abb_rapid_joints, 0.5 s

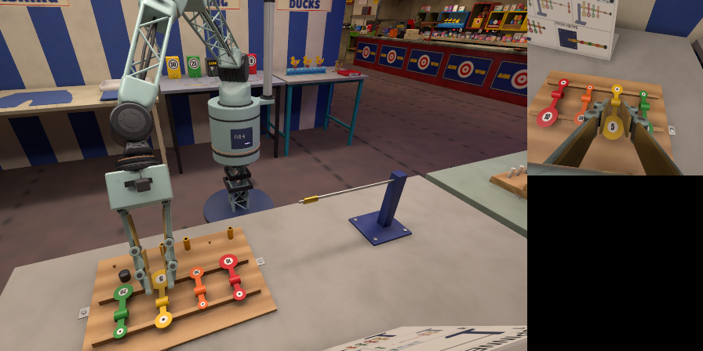R joints 30 55 81 54 20 -77, 1017 -456 56, 57 0 -82, -1 -100 0, 30. Torso joints 143. Camera 1449 -385 547, -80 31 -52, 36 93 1
MoveAbsJ [29.8,55.4,81.3,54.5,20.4,-77.5], vmax, fine, tool0;
g_MoveTo 30.1;
Set_torso [143.5];

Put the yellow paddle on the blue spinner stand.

MoveAbsJ [29.7,56.4,81.9,59.2,18.9,-82.0], vmax, fine, tool0;
